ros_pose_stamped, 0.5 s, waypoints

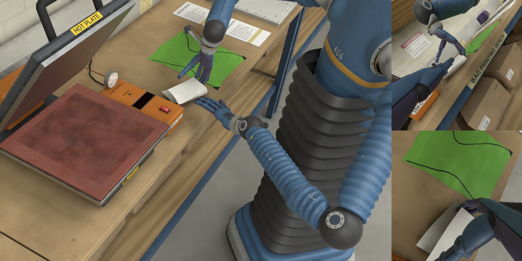R 528 -286 921, 64 28 -71, -58 -42 -70, 116, tips 15 -27 139, 23 111 142, 6 110 142, -10 112 137. L 465 -72 851, 15 -38 -91, -32 86 -41, 31, tips 62 -120 84, 27 -160 111, 4 -172 117, -18 -163 112. Camera 1073 1242 2157, -27 -68 -68, -95 28 11
right_pose: {position: {x: 0.5284, y: -0.2858, z: 0.9205}, orientation: {x: -0.809, y: 0.447, z: -0.231, w: 0.303}}
right_gripper: {position: 0.1162}
right_thumb: {thumb_x: 0.0149, thumb_y: -0.0269, thumb_z: 0.1387}
right_index: {index_x: 0.0230, index_y: 0.1112, index_z: 0.1422}
right_middle: {middle_x: 0.0061, middle_y: 0.1101, middle_z: 0.1423}
right_ring: {ring_x: -0.0105, ring_y: 0.1122, ring_z: 0.1372}
left_pose: {position: {x: 0.4646, y: -0.0721, z: 0.8508}, orientation: {x: -0.173, y: 0.963, z: -0.205, w: 0.039}}
left_gripper: {position: 0.0310}
left_thumb: {thumb_x: 0.0619, thumb_y: -0.1203, thumb_z: 0.0839}
left_index: {index_x: 0.0269, index_y: -0.1604, index_z: 0.1111}
left_middle: {middle_x: 0.0039, middle_y: -0.1721, middle_z: 0.1172}
left_ring: {ring_x: -0.0182, ring_y: -0.1627, ring_z: 0.1117}

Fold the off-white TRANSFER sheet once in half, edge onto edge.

right_pose: {position: {x: 0.5261, y: -0.2830, z: 0.9164}, orientation: {x: -0.809, y: 0.443, z: -0.233, w: 0.308}}
right_thumb: {thumb_x: 0.0149, thumb_y: -0.0268, thumb_z: 0.1396}
right_index: {index_x: 0.0238, index_y: 0.1161, index_z: 0.1408}
right_middle: {middle_x: 0.0051, middle_y: 0.1211, middle_z: 0.1413}
right_ring: {ring_x: -0.0104, ring_y: 0.1152, ring_z: 0.1372}
left_pose: {position: {x: 0.4470, y: -0.0728, z: 0.8455}, orientation: {x: -0.175, y: 0.917, z: -0.338, w: 0.120}}
left_gripper: {position: 0.0304}
left_index: {index_x: 0.0269, index_y: -0.1609, index_z: 0.1106}
left_middle: {middle_x: 0.0047, middle_y: -0.1716, middle_z: 0.1179}
left_ring: {ring_x: -0.0183, ring_y: -0.1620, ring_z: 0.1123}
